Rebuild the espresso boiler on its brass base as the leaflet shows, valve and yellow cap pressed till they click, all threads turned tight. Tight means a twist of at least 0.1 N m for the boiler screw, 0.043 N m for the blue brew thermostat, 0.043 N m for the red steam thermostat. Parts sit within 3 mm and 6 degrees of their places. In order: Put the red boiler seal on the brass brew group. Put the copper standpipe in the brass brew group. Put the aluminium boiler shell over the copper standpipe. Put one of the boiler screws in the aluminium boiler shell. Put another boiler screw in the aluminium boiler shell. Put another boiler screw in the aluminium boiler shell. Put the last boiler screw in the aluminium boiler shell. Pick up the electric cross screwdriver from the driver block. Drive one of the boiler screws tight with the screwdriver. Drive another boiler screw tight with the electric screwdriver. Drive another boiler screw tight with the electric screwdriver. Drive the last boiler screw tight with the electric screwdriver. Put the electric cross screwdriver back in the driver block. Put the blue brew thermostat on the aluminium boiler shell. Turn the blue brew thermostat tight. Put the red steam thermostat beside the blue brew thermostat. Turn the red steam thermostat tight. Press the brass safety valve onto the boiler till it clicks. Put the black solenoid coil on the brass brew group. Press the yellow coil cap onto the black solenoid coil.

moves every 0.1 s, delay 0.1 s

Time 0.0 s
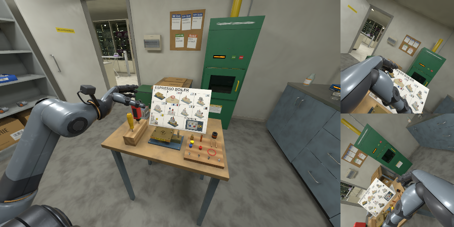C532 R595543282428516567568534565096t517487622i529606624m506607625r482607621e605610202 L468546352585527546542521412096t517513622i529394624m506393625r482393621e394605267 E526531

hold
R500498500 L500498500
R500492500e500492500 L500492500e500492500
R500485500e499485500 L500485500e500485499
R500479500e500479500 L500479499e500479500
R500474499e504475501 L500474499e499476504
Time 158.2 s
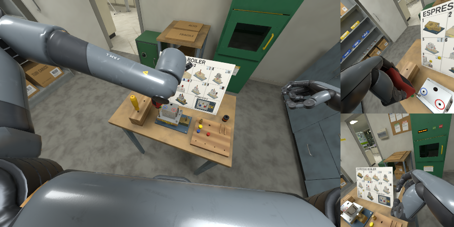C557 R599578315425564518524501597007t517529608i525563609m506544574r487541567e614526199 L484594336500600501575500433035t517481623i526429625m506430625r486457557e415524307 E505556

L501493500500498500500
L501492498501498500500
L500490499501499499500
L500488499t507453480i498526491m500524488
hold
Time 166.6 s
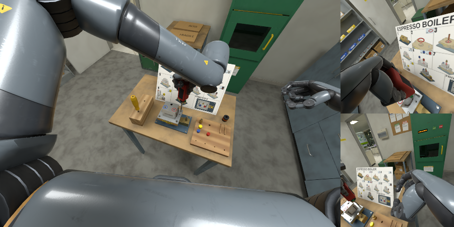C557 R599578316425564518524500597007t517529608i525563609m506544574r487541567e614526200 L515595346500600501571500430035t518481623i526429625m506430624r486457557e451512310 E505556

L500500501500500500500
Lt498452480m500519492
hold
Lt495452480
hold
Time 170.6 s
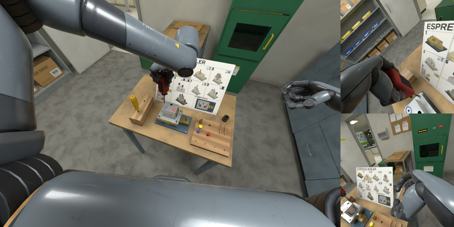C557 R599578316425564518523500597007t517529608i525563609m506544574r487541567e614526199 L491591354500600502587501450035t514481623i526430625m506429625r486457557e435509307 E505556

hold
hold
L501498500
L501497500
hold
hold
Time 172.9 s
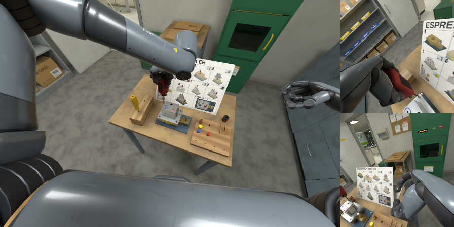C557 R599578316425564518524500597007t517529608i525563609m506544574r487541567e614526200 L490593355500600503586501449035t512482623i526431624m506429624r486457557e435511308 E505556

Lt509453481i498523492m500524490
L498508500
L499508500499501501500
hold
L499508499
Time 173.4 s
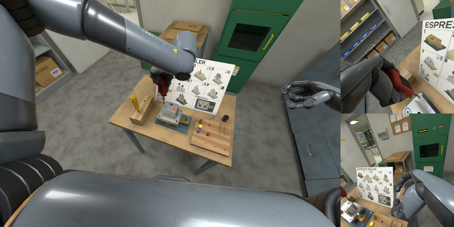C557 R599578316425564518523500597007t517529608i525563609m506544574r487541567e614526200 L491593355500600503585501448035t512482623i526431624m506429624r486457557e435511308 E505556

L498509500498501500500
hold
L497508500499501500500
hold
L499508499
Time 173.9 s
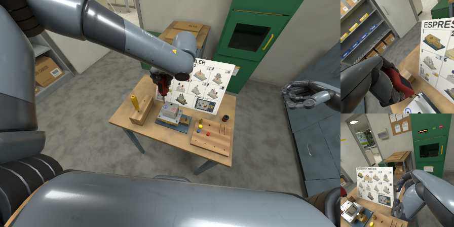C557 R599578316425564518524500597007t517529608i525563609m506544574r487541567e614526200 L490593355501600502584501446035t513482623i526431624m506430624r486457557e434511308 E505556

L500508499499501501500
L499509500
hold
L499508499499501500500
hold
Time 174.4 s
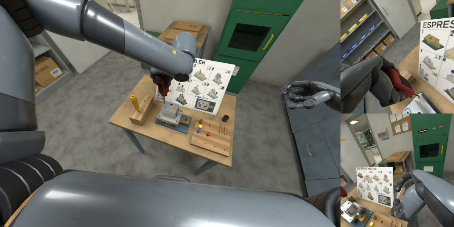C557 R599578316425564518524500597007t517529608i525563609m506544574r487541567e614526200 L491594356501600503584501445035t513482623i526431624m506430624r486457557e434511308 E505556

L498509500499501501500
L499509500499501501500
hold
L499508499499501500500
hold
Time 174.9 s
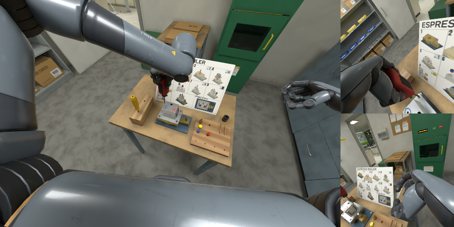C557 R599578316425564518524500597007t517529608i525563609m506544574r487541567e614526200 L491594355501600502583501444035t512482623i526431624m506430624r486457557e434511308 E505556

L498509500499501501500
hold
hold
L498507500499501500500
L498507500
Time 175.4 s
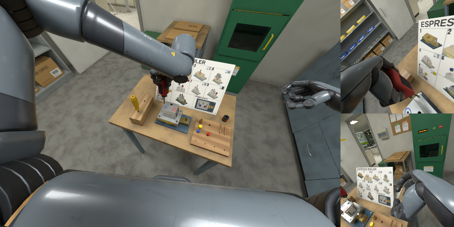C557 R599578316425564518524500597007t517529608i525563609m506544574r487541567e614526200 L491595355500600502582501443035t513482623i526431624m506430624r486457557e434511308 E505556

L499508500499501501500
hold
L499508500499501500500
L499508500499502500500
L500500502500500500500m500522491
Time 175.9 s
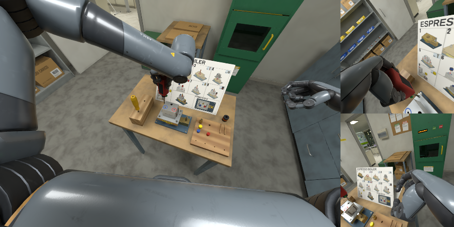C557 R599578316425564518524500597007t517529608i525563609m506544574r487541567e614526200 L490595355501600502582501442035t515482623i526430625m506431624r486457557e433512309 E505556

hold
Lt500452480i498525491m500519492
hold
Lt497452480
L501500501500500501500
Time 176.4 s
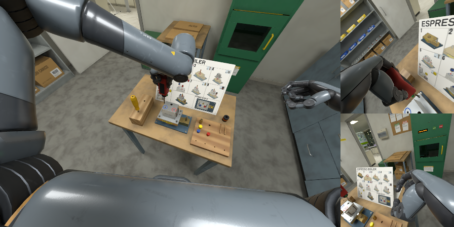C557 R599578316425564518523500597007t517529608i525563609m506544574r487541567e614526200 L490595355501600502583500444035t521483623i526430625m506433624r486457557e433512308 E505556

L501499501500495501500
L500498501500490500500t496452480
L500497499501489500500
L499496499501490500500
L499495499500493500500
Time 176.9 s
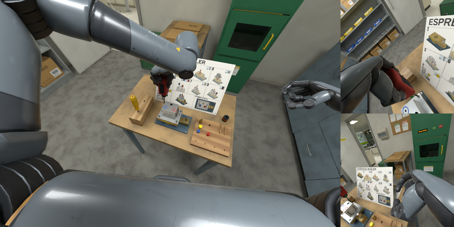C557 R599578316425564518524500597007t517529608i525563609m506544574r487541567e613526199 L491594355500600502590501457035t515482623i526430625m506430625r486457557e436512309 E505556

L499494499500495500500m500523490
L500492500500497500500
L499491500500498499500
L499489499t510453481m500524489
L500494496500501500500
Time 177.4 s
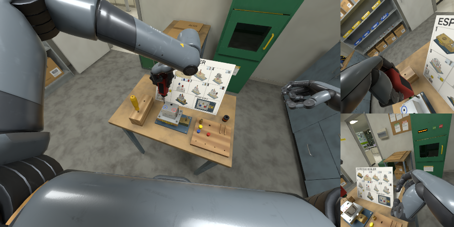C557 R599578315425564518524501597007t517529608i525563609m506544574r487541567e614526199 L490593355500600502594500467035t509481622i525431625m506429625r486457557e438513309 E505556

hold
hold
hold
hold
hold
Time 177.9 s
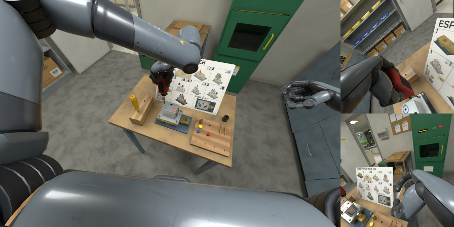C557 R599578316425564518524500597007t517529608i525563609m506544574r487541567e614526199 L490592355500600502594500466035t511482623i526431625m506429625r486457557e438512309 E505556

hold
L499499499
hold
hold
hold
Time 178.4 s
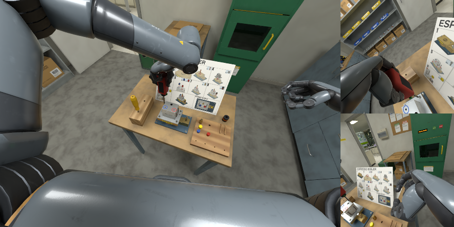C557 R599578316425564518523500597007t517529608i525563609m506544574r487541567e614526199 L490592355500600502594500466035t511482623i526431625m506429625r486457557e438512309 E505556

L503487502
L508475506500501500500
L518466513500502500500e515491497
L527464516500504500500e524492498
L531464504500506500500e522490495
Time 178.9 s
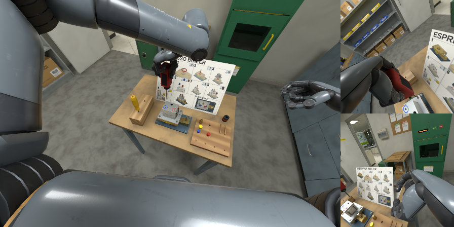C557 R599578316425564518524500597007t517529608i525563609m506544574r487541567e614526200 L496581359500600502593500464035t511482623i526431625m506429625r486457557e441510308 E505556

L530469483500507500500e519481488
L520479460501507500500e507473482
L509491443501507500500e495475482
L502499435501507500500e490480484
L501504439500507500500e497477481
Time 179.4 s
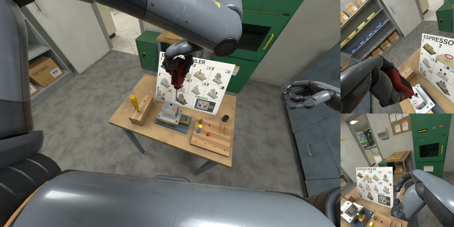C557 R599578316425564518523500597007t517529608i525563609m506544574r487541567e614526200 L507570342500600503588501452035t512482623i526431625m506429625r486457557e447499302 E505556

L501518455499506500500e505484486
L502531471499505500500e509498498
L502535489499503500500e510509508
L501533503499502500500e510512511
L500526508
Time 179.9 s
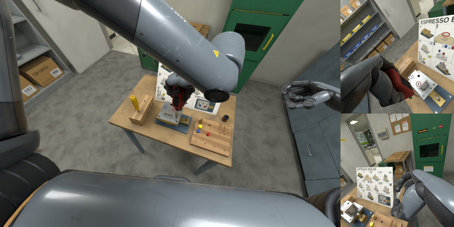C557 R599578316425564518524500597007t517529608i525563609m506544574r487541567e613526200 L508584325500600503583501444035t512482623i526431625m506429625r486457557e448495298 E505556

L501516507500501500500
L501507503
hold
hold
L499499500
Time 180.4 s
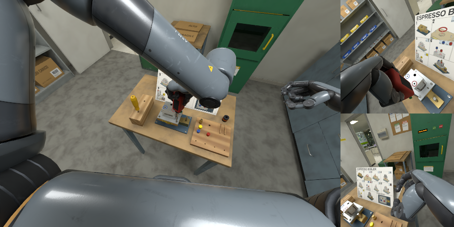C557 R599578316425564518524500597007t517529608i525563609m506544574r487541567e614526200 L508590327500600502582502443035t512482623i526431625m506429625r486457557e451499301 E505556

hold
hold
L500499500
L500499501
hold
hold
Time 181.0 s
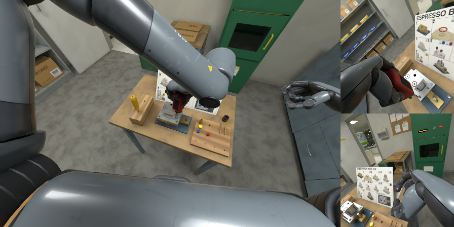C557 R599578316425564518524500597007t517529608i525563609m506544574r487541567e614526200 L508591327500600502582502443035t512482623i526431625m506429625r486457557e451499301 E505556

hold
L500500501
L500502503
L499504502
L499504500
L500502499
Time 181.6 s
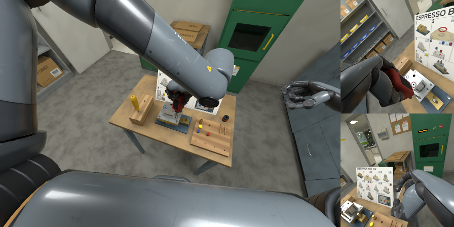C557 R599578316425564518524500597007t517529608i525563609m506544574r487541567e614526200 L508592328500600502582502443035t512482623i526431625m506429625r486457557e452500301 E505556

hold
L500499500
hold
hold
L500501500
L500504499
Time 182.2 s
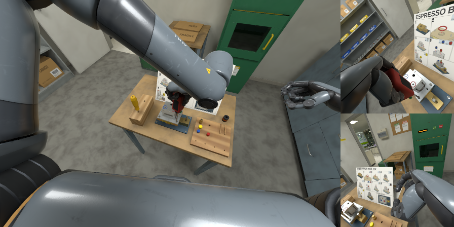C557 R599578316425564518524500597007t517529608i525563609m506544574r487541567e614526199 L508593328500600502582502443035t512482623i526431625m506429625r486457557e452500302 E505556

L500506499500501500500
L499507500
L498507499500501500500
hold
hold
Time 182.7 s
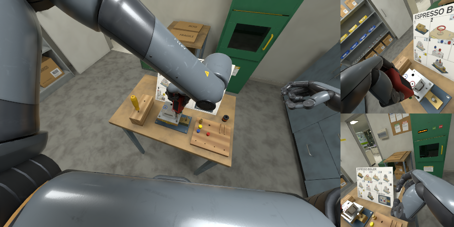C557 R599578316425564518524500597007t517529608i525563609m506544574r487541567e614526200 L508594329500600503581502442035t512482623i526431625m506429624r486457557e452501303 E505556

L498507501499501500500t508453481m500523491
hold
L500507499500501501500
hold
hold
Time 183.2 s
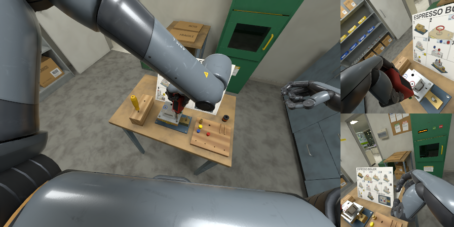C557 R599578316425564518523500597007t517529608i525563609m506544574r487541567e614526200 L509594328500600503581502441035t511482623i526431624m506429624r486457557e452501303 E505556

L498507501499501500500
hold
hold
L500507501499501501500
hold
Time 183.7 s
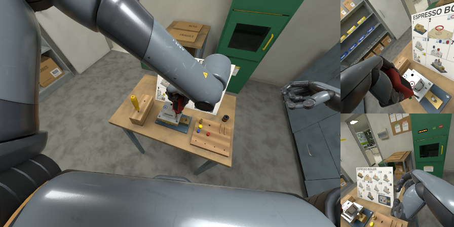C557 R599578316425564518524500597007t517529608i525563609m506544574r487541567e614526200 L509594329500600503580501440035t510482623i525431624m506429624r486457557e452501303 E505556

L498507499500501500500t511453481m500524490
L498507499500501500500
hold
L499506501499501501500
L500507500
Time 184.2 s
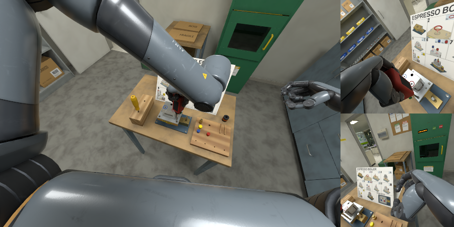C557 R599578316425564518524500597007t517529608i525563609m506544574r487541567e614526200 L509595329500600503579502439035t512482623i526431624m506429624r486457557e452501303 E505556

L499507499500501500500
L498507499500501500500
hold
hold
L498507501499501500500
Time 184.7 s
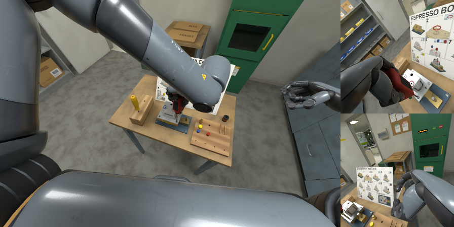C557 R599578316425564518524500597007t517529608i525563609m506544574r487541567e614526200 L509595329500600503578502438035t512482623i526431624m506429624r486457557e452501303 E505556

hold
L500507499500501501500
L500507499500501501500
L499507500
L498507500500501500500
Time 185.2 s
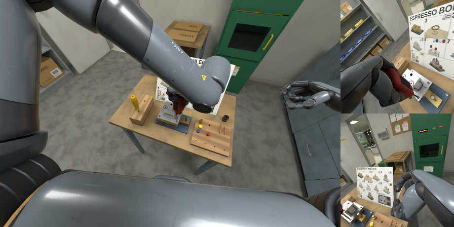C557 R599578316425564518524500597007t517529608i525563609m506544574r487541567e614526200 L509595329500600503577502436035t512482623i526431624m506429624r486457557e452501303 E505556

hold
L498507501499501500500t509453481
L498507501
L499507500500501501500
L500500502500500500500t500452480i498525491m500519492
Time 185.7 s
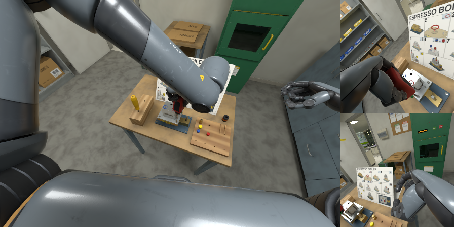C557 R599578316425564518524500597007t517529608i525563609m506544574r487541567e614526200 L509595329501600503577501436035t520483623i526430625m506433624r486457557e451501303 E505556

hold
hold
L500500501t498452480
hold
Lt497452480
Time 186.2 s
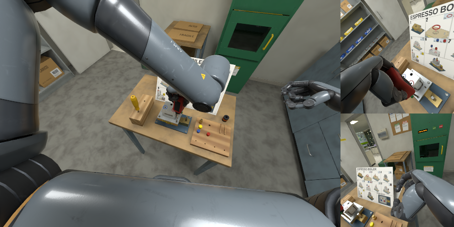C557 R599578316425564518523500597007t517529608i525563609m506544574r487541567e614526200 L509595329501600502578501437035t519483623i526430625m506432624r486457557e451501303 E505556

L499499501500497500500
L499498501500492500500t496452480
L499497501500490500500
L499496499501490500500
L500495499501493500500t500453481m500522491
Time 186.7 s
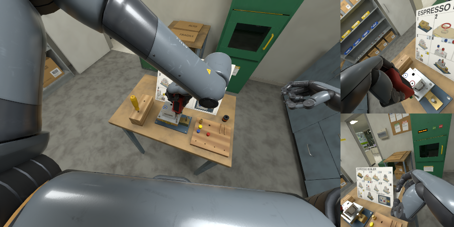C557 R599578316425564518524500597007t517529608i525563609m506544574r487541567e614526199 L508595328501600502586500449035t512482623i526430625m506430625r486457557e452502303 E505556

L500494500500496500500
L499493499500497499500m500524490
L499491499500498499500
L499489499t512453481m500525489
L500488499
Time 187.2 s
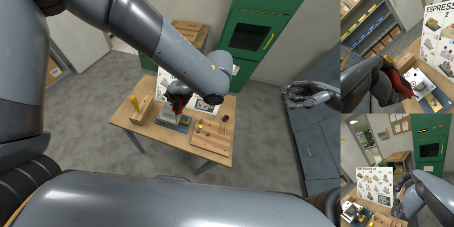C557 R599578315425564518524501597007t517529608i525563609m506544574r487541567e614526199 L508595328501600502591500458035t508482622i525431625m506429625r486457557e454502303 E505556

hold
hold
hold
hold
hold
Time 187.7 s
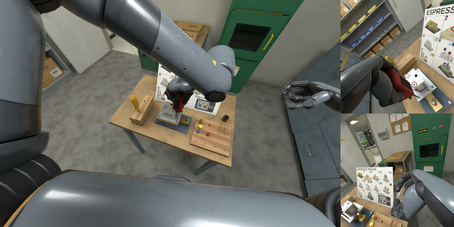C557 R599578316425564518524500597007t517529608i525563609m506544574r487541567e614526200 L508592329501600502590500457035t511482623i525431624m506429625r486457557e453501303 E505556

hold
L499499497
hold
hold
L499497500
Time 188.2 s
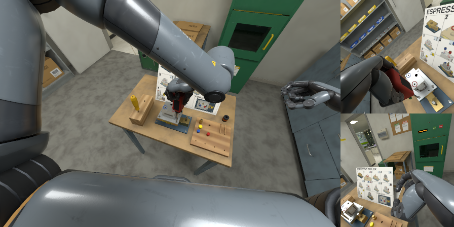C557 R599578316425564518523500597007t517529608i525563609m506544574r487541567e614526200 L508592328501600502590500457035t511482623i525431624m506429625r486457557e453501303 E505556

L495489497
L488480493500499500500
L473477486501498500500t509453481m500524490
L460478481501498500500e463481482
L451479483500497501500
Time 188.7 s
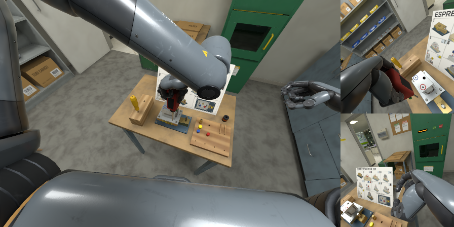C557 R599578316425564518523500597007t517529608i525563609m506544574r487541567e613526199 L499585324501600503591500458035t510482623i525431624m506429625r486457557e445497299 E505556

L446481489500495501500
L450486510500495501500
L457490533500495501500
L466495547501495501500
L473498555501495501500e491510505
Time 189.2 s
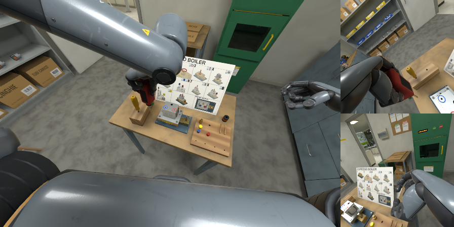C557 R599578316425564518523500597007t517529608i525563609m506544574r487541567e614526200 L474577330500600504594501466035t510482623i525432624m506429625r486457557e421494291 E505556

L476499558501495501500e500510509
L477500558501495501500e503512512
L478504552502496501500t508453481i498523492e504513514
L481510544502497501500e506513514
L489520527e506512513
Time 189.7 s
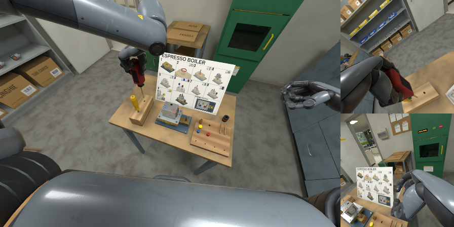C557 R599578316425564518524500597007t517529608i525563609m506544574r487541567e614526199 L461578359499600504597502474035t509482623i525432625m506429625r486457557e419501295 E505556

L496528510501499500500e505511511
L499525501501499500500
L500518499
L500508500
L500502500
